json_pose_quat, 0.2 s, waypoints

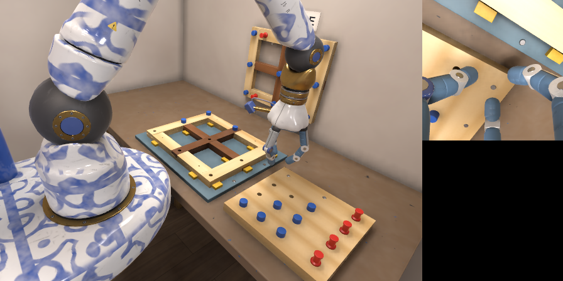R 468 -132 924, 0 0 -100, 100 0 -1, 36, tips 0 -26 146, 23 13 146, -22 13 146. Base. Camera -27 -411 1276, 59 63 -51, 75 -65 6
{"arm": {"position": [0.468, -0.132, 0.924], "rotation": [0.003, -0.708, -0.706, 0.000], "gripper": 0.036, "thumb": [0.000, -0.026, 0.146], "index": [0.023, 0.013, 0.146], "middle": [-0.022, 0.013, 0.146]}, "base": [0.000, 0.000, 0.000]}

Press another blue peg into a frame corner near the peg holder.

{"arm": {"position": [0.452, -0.184, 0.924], "rotation": [0.004, -0.704, -0.710, 0.002], "gripper": 0.037, "thumb": [0.000, -0.025, 0.146], "index": [0.024, 0.014, 0.146]}, "base": [0.000, -0.001, 0.000]}
